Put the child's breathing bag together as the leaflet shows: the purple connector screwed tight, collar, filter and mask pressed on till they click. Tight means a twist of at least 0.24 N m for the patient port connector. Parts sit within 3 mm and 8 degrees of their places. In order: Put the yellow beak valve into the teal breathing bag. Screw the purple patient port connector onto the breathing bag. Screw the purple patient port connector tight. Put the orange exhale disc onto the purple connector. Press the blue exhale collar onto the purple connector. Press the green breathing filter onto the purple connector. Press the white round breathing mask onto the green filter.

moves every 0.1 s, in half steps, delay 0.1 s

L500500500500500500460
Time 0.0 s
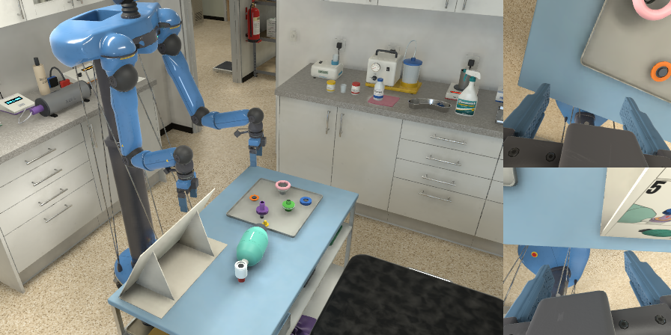C532 R431781624500600500474500404094e369748668 L502781709500600500474500404094e435740749

R494492489498506498500 L502502511500490500460
R484482468495514493500 L509504526500476500460
R476470450490522488500 L514506542500464500500
R468462436486528487500 L518508553500452500460
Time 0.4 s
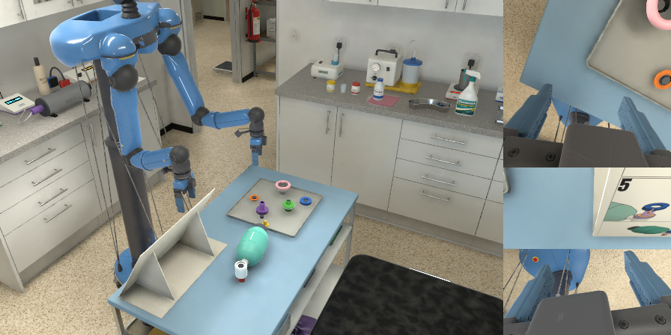C532 R428778618505600496464498407094e369748669 L503782715500600500490500401074e434741751

R462458427484530487500 L520510559500446500461
R461456422484530487500 L522510560500444500500
R461456422484530488500 L522510560500444500500
R461456424482530488500 L522510560500446500500
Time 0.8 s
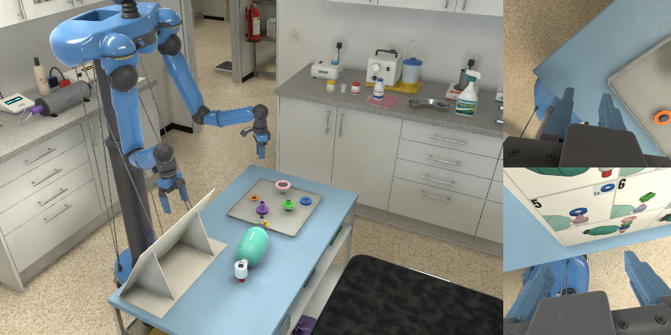C532 R420768601513598483444493418094e371748669 L508784728500600499532500405035e435741756

R462458429482526490500 L522510560502446498500
R464464439483522492500 L520510559502444498500
R476474458489514496500 L520510559500444500500
R490488481494506499500 L522508562500444500500
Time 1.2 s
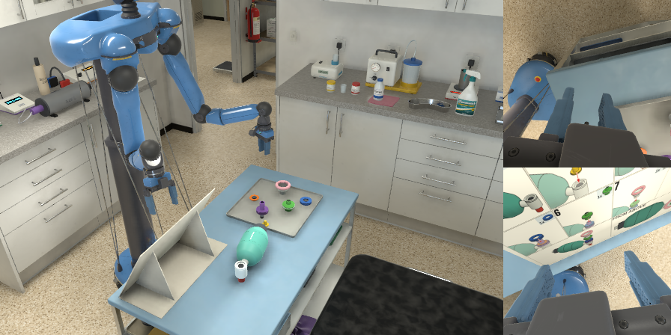C532 R413761589516594470431489429094e373748666 L513787741500600500568500427035e436741760

L521508557500450500500
L518508549500456500500
L511506533500470498500
L505502513500488498500
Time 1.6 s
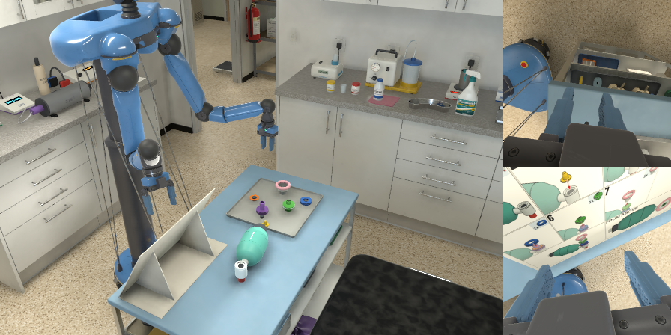C532 R413760588515594469430488429094e373748666 L517788751500600500588500452035e438741763

hold
L500498498502500500500
hold
L500498500500500500500
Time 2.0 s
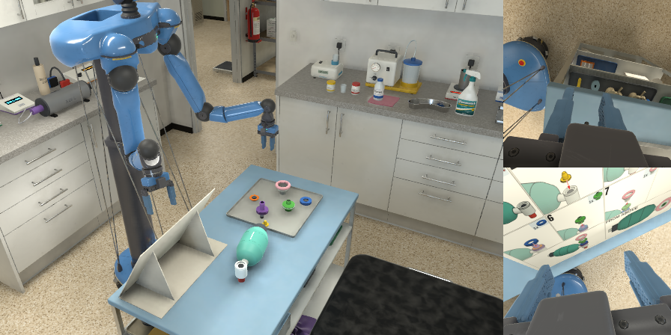C532 R412760588515594469430488429094e373748666 L517788751500600500589500454035e438741763

B501497498
B503490494
B506479489
B509469484
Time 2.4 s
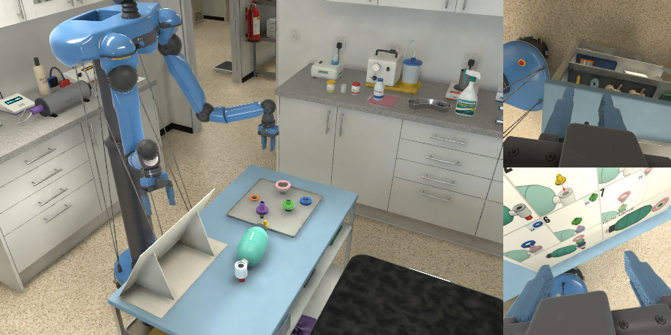C532 R410759584515594468429488431094e372748662 L517789746500600499588500452035e439741757

B511460478
B513452473
B515445470
B516441468
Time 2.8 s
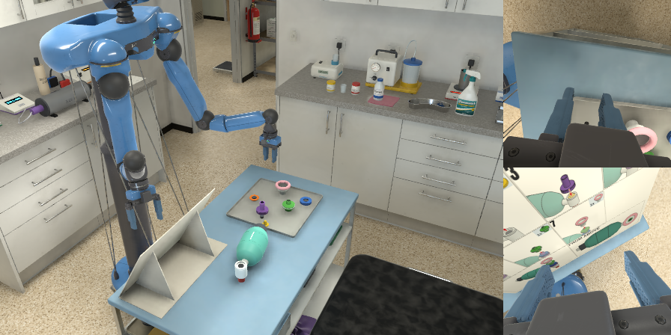C532 R399760559512594468424488436094e367748640 L518788711500600500584500445035e441741730

B517438466
B517437465
B516437465
B516439466
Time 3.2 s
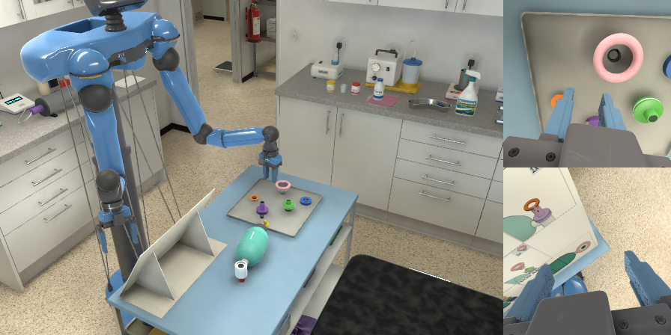C532 R381760528509594467417488445094e358748612 L516788667500600500578500437035e441741694

B516443469
B514448472
B512455475
B510464480
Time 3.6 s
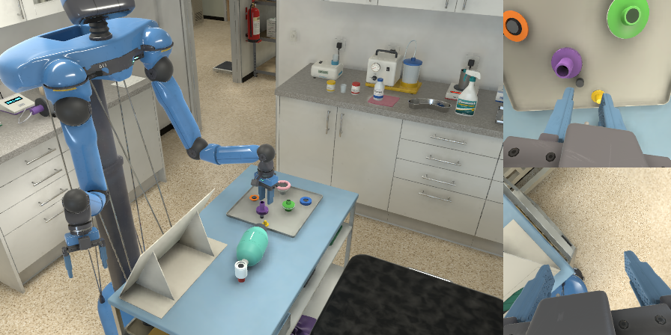C532 R363761503506594466413488452094e348748590 L510788630500600501572500430035e438741664

B508474485
B505483490
hold
hold
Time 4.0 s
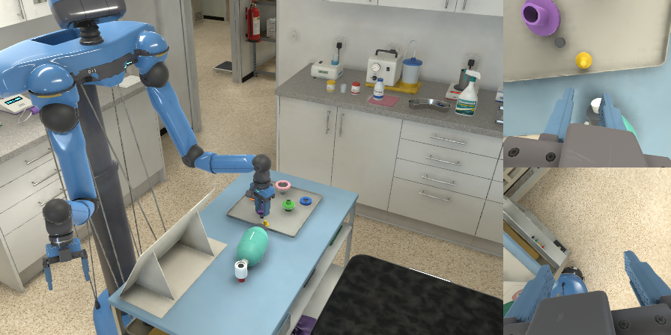C532 R356761495505594466411489455094e344748582 L507788617500600501569500428035e436741653

hold
hold
hold
hold
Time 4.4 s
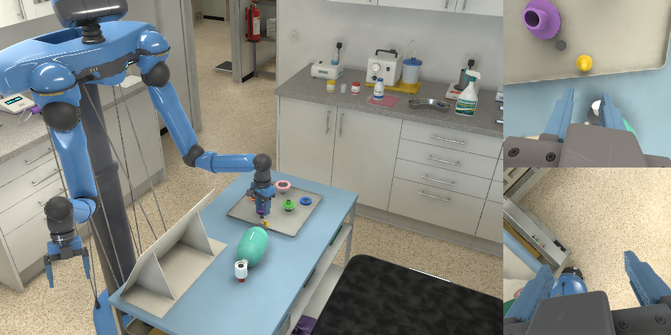C532 R357760496505594466411488455094e344748583 L507788618500600500569500428035e436741654

L504506511500486500500
L508516528500472500500
L512526539500462500500
L512532541500460500500
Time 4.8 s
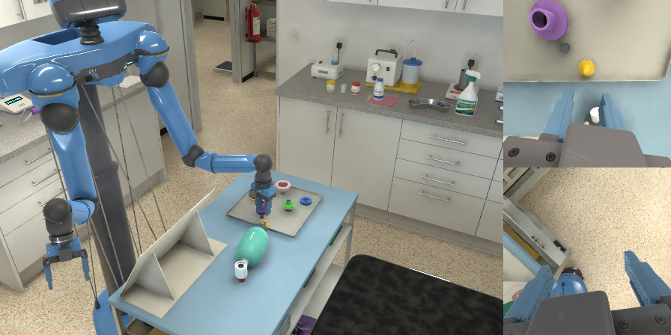C532 R357760495505594466411488455094e344748582 L509792623500600500581500442035e436741655

L507532526500472500500
L502528511500486500500
L500516502
hold
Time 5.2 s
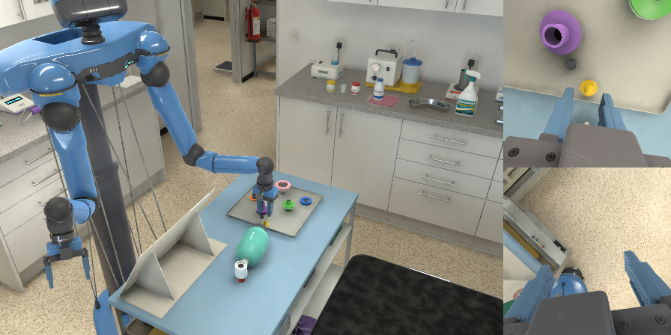C532 R357760496505594466411488455094e344748582 L510797627500600500589500454035e436741657

L500500500
hold
hold
hold
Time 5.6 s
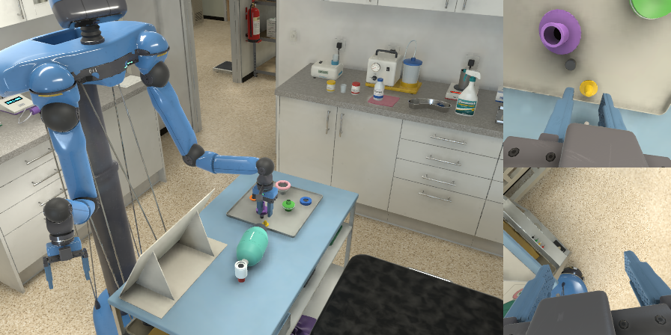C532 R357760496505594466411488455094e344748582 L510798627500600500589500454035e436741657

L500524490
L499546484500502500500
L499548487
L499538494500502498500
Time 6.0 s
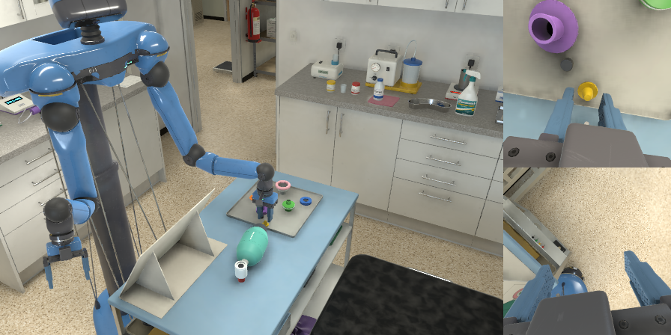C532 R357760496505594466411488455094e344748582 L510805624500600500588501453035e437741656

L500522500
hold
hold
L500498500500500500465
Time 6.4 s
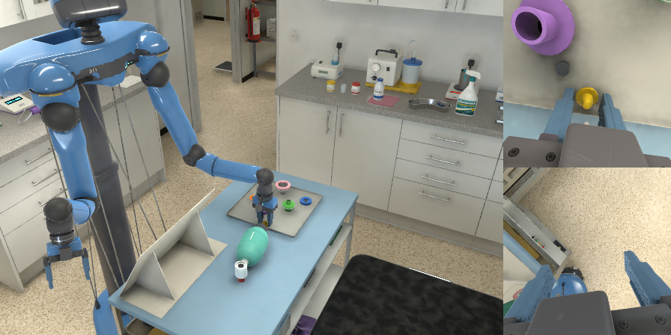C532 R357760496505594466411488455094e344748582 L510808624500600500588500452035e437741656

hold
L500500500
hold
L500500500
hold
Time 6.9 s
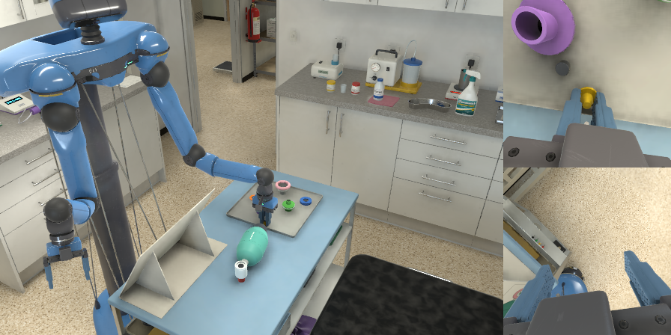C532 R357760496505594466411488455094e344748582 L510808624500600500588500452014e437741656

hold
hold
L499474487500502502500
L498450471502506502500
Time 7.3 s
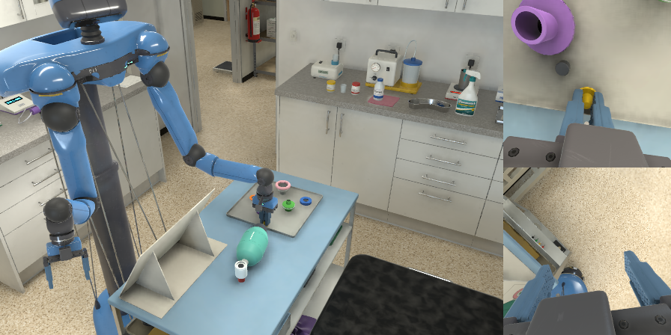C532 R357760496505594466411488455094e344748582 L510806623500600500588500452013e437741655

L497438448503512505500
L495436427503516507500
L493438415503518507500
L490446410503520507500
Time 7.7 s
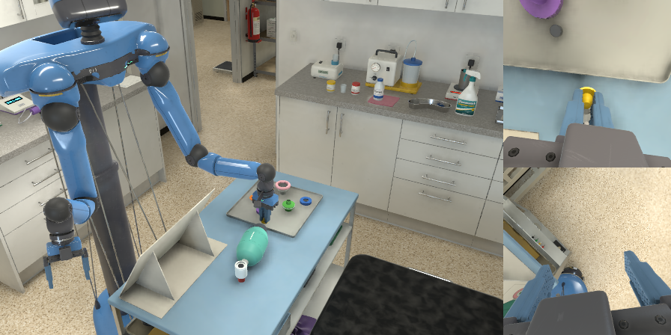C532 R357760496505594466411488455094e344748582 L509792609496600503582505443013e442737647

L489452408503520507500
L485456407503518507500
L481462404501518504500
L477468403502520502500
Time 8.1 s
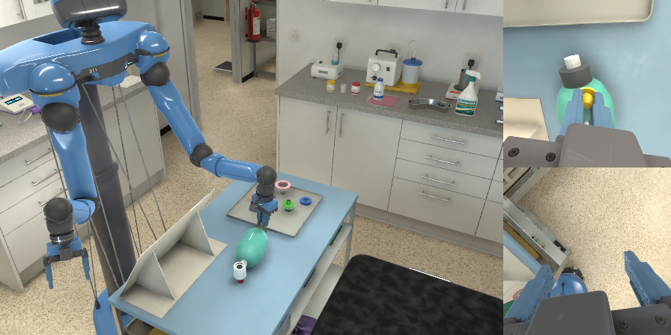C532 R357760496505594466411488455094e344748582 L506783588493600506572509431013e448729635

L474476402500520500500
L468482401498520498500
L463492402495520497500
L459500403493520494500
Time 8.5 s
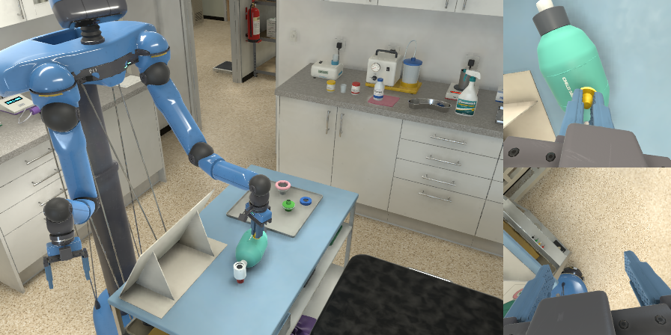C532 R357760496505594466411488455094e344748582 L499779566495600506561508421013e448721622

L458506409491518494500
L458512416491516494500
L468518440493512494500
L481518465495506497500
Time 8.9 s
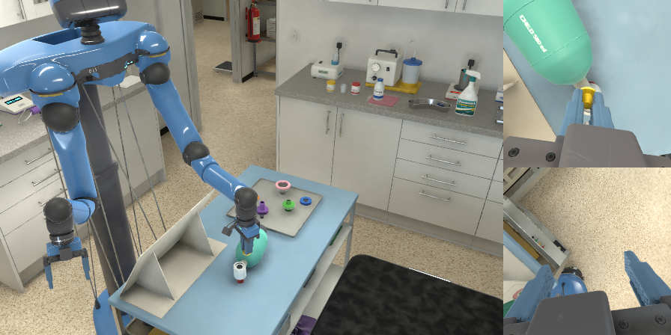C532 R357760496505594466411488455094e344748582 L490782549500600502551502414013e444716613

L493512484496502499500
hold
hold
hold
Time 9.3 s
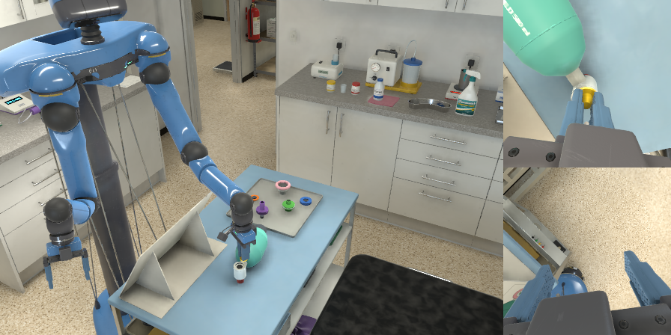C532 R357760496505594466411488455094e344748582 L489784547500600500550500413014e444715612

hold
hold
L487502493500504500500
L476506487500506500500
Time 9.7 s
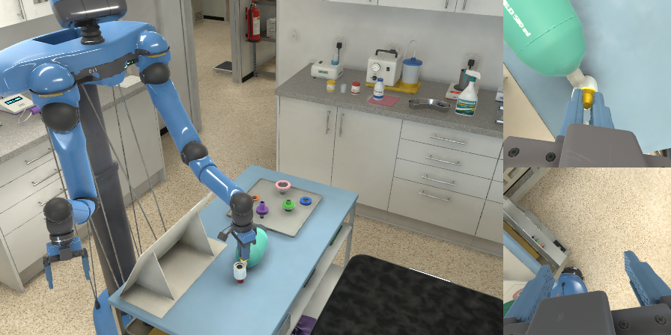C532 R357760496505594466411488455094e344748582 L488784546500600500549500413014e444715612

L478512487
L485516493500502500500
L493518496500502500500
L498516500
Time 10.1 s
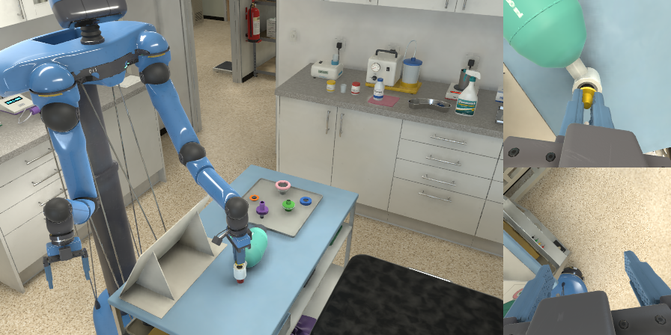C532 R357760496505594466411488455094e344748582 L485787544500600500547500412014e442715610

L500512500
L500510500
hold
L500502500
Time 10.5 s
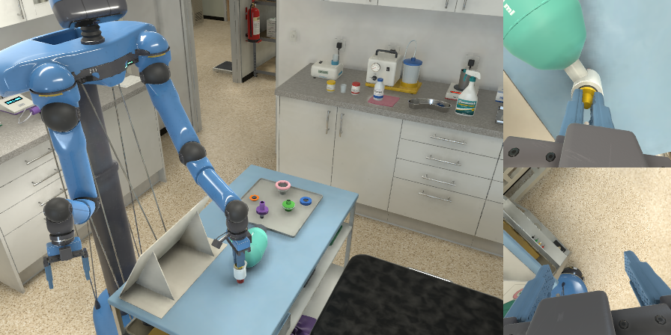C532 R357760496505594466411488455094e344748582 L485789544500600500547500412014e443714610

hold
L500502500
L500504500
L500508500
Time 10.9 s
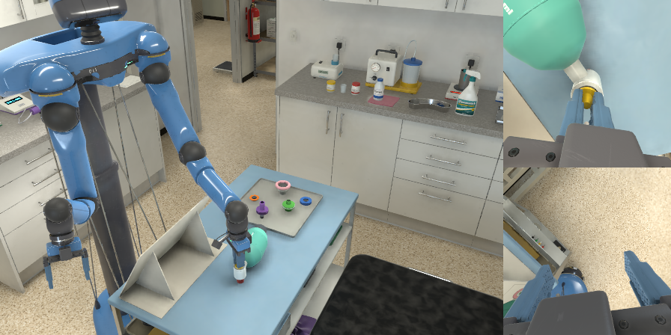C532 R357760496505594466411488455094e344748582 L485790544500600500547500412014e443713609

hold
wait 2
L500500500500500500512
hold
hold
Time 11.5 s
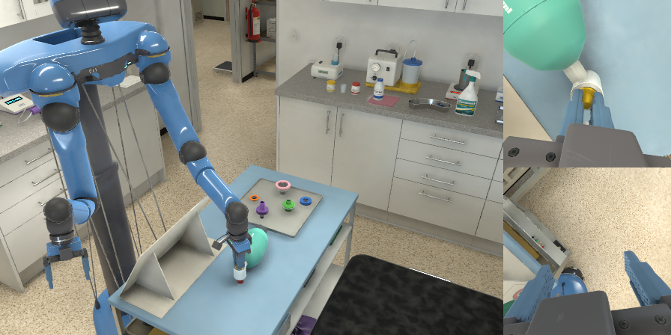C532 R357760496505594466411488455094e344748582 L485791544500600500547500412013e443713609

hold
hold
hold
L501494504
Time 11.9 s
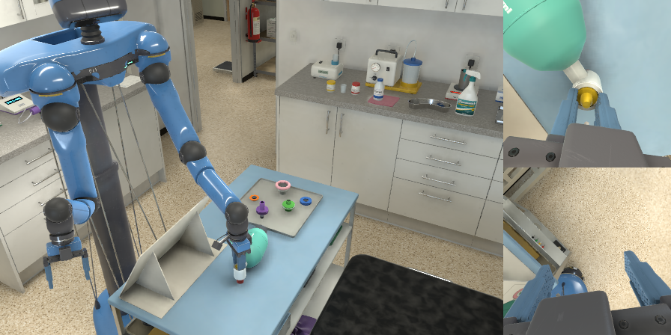C532 R357760496505594466411488455094e344748582 L485791544500600500547500412025e443713609

L509476516504496501500
L519458535507490504540
L534456562511482508500
L545464585512474511500
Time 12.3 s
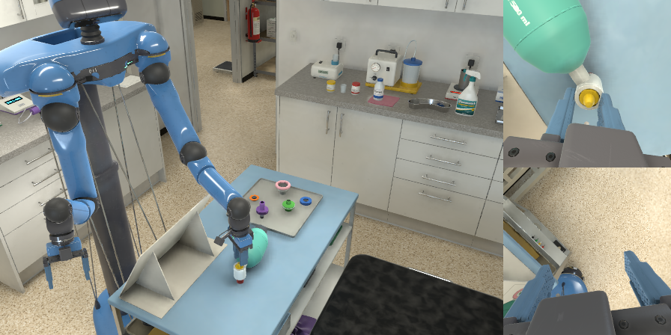C532 R357760496505594466411488455094e344748582 L488785549498600504551504414047e445716613

L549474598512472509500
L546484604511470508500
L541492605509470506500
L535498605506472501500
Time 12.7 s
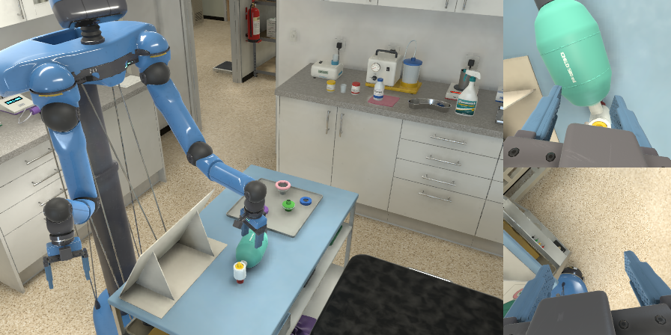C532 R357760496505594466411488455094e344748582 L498780571490599510568514428065e449722624

L529504606502472498500
L524506607500470498500
L518510608499470496500
L514512609497472493500
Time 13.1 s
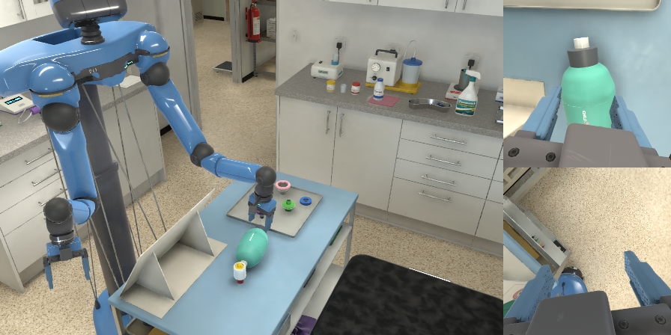C532 R357760496505594466411488455094e344748582 L505780594489599508583514445065e447731639

L512514609497472493500
L508514608497470493500
L504514607498468491500
L504514609498468491500
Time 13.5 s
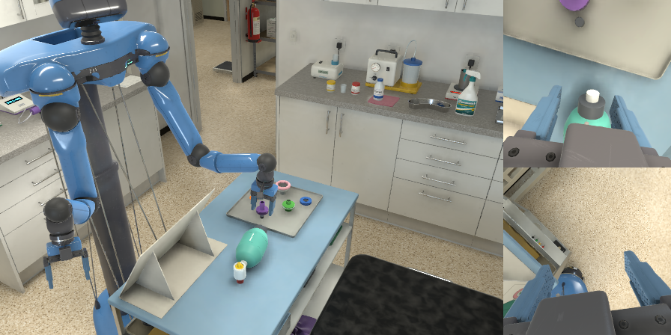C532 R357760496505594466411488455094e344748582 L507783618493600503593508465065e439739653

L502516609499466494500
L501520604499466494500
L500524586499472494500
L499526563501480496500
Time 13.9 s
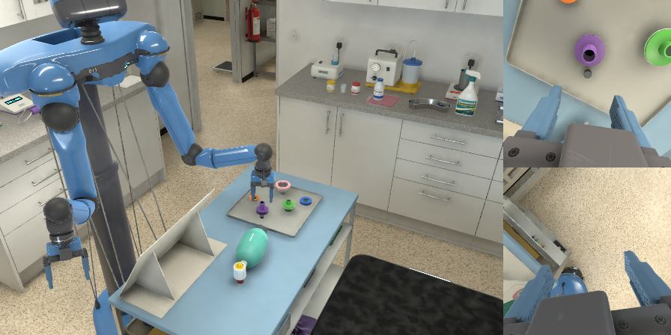C532 R357760496505594466411488455094e344748582 L507787641498600500599502490065e432744663

L499516533501490496500
L500506508500496498500
hold
hold
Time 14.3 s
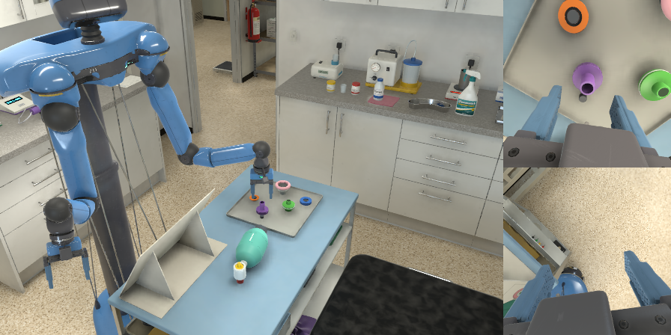C532 R357760496505594466411488455094e344748582 L507790647500600500600500497065e430744664

L500524500
L500552502
L500566502
L500566502
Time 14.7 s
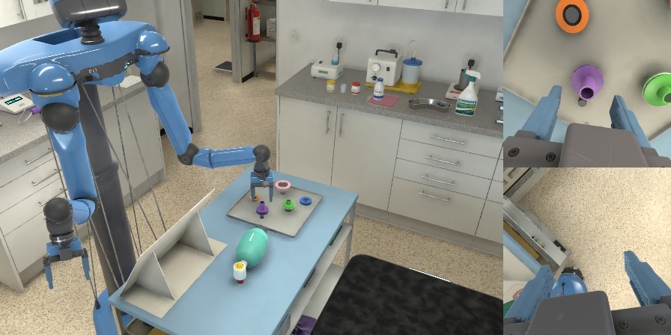C532 R357760496505594466411488455094e344748582 L507798647500600500600500497065e429744664

L500554500
L500540500
L500520500
L500506500
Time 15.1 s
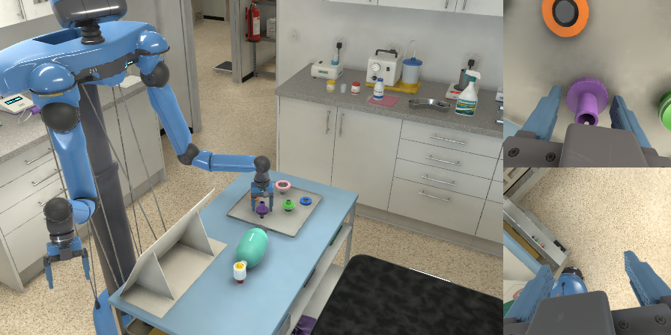C532 R357760496505594466411488455094e344748582 L507809647500600500600500497065e429744664

hold
L500498500500500500475
hold
L500500500
hold
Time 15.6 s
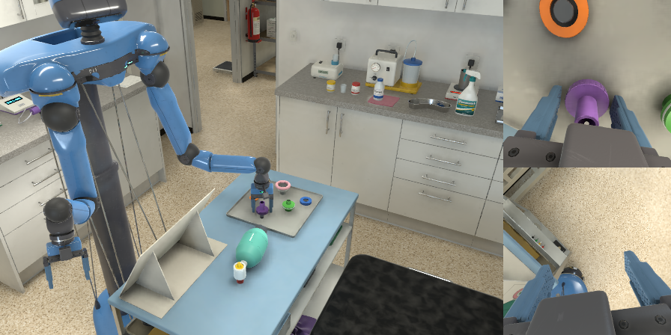C532 R357760496505594466411488455094e344748582 L507809647500600500600500497061e429744664

hold
hold
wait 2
L499476485500504502500
L499454467502508502500
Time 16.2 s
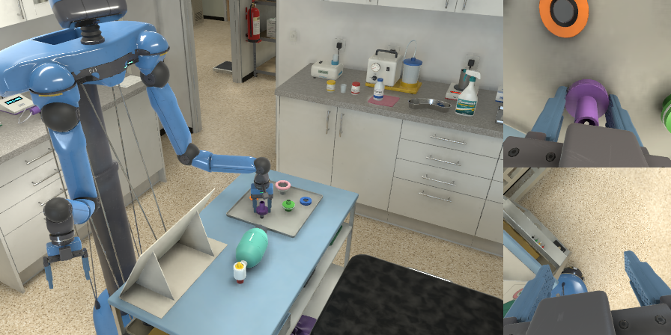C532 R357760496505594466411488455094e344748582 L507809647499600500600501497052e429744664

L500444443503514505500
L498446424502520509500
L500448412502522511500
L499452408502522509500
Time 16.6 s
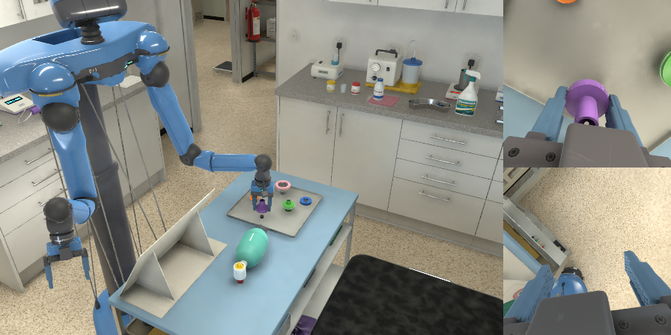C532 R357760496505594466411488455094e344748582 L507797634496600502599505484052e435742658

L497456407502522509500
L495460407502522509500
L493460405503522507500
L492464404503522505500
